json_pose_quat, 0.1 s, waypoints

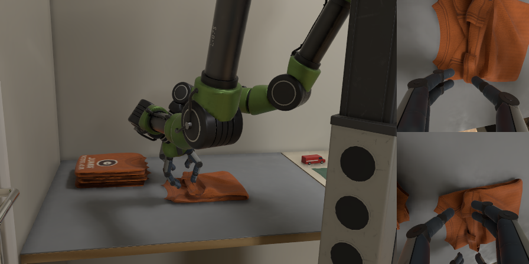R 567 -67 869, -16 -15 -98, -58 -79 21, 31, tips 0 -24 146, 12 24 147, -12 23 147. L 446 18 869, -5 -23 -97, -53 -82 22, 31, tips 0 25 146, 12 -23 147, -12 -23 147. Base. Camera -412 794 1307, 70 -67 -24, -69 -72 2
{"right": {"position": [0.567, -0.067, 0.869], "rotation": [0.096, 0.944, -0.312, -0.053], "gripper": 0.031, "thumb": [0.000, -0.024, 0.146], "index": [0.012, 0.024, 0.147], "middle": [-0.012, 0.023, 0.147]}, "left": {"position": [0.446, 0.018, 0.869], "rotation": [0.117, 0.953, -0.279, 0.010], "gripper": 0.031, "thumb": [0.000, 0.025, 0.146], "index": [0.012, -0.023, 0.147], "middle": [-0.012, -0.023, 0.147]}, "base": [0.000, 0.000, 0.000]}

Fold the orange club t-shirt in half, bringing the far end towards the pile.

{"right": {"position": [0.563, -0.073, 0.879], "rotation": [0.075, 0.946, -0.312, -0.048], "gripper": 0.025, "thumb": [0.000, -0.020, 0.144], "index": [0.012, 0.020, 0.146], "middle": [-0.012, 0.020, 0.146]}, "left": {"position": [0.442, 0.012, 0.879], "rotation": [0.096, 0.955, -0.280, 0.016], "gripper": 0.024, "thumb": [0.000, 0.020, 0.144], "index": [0.012, -0.020, 0.146], "middle": [-0.012, -0.020, 0.146]}}
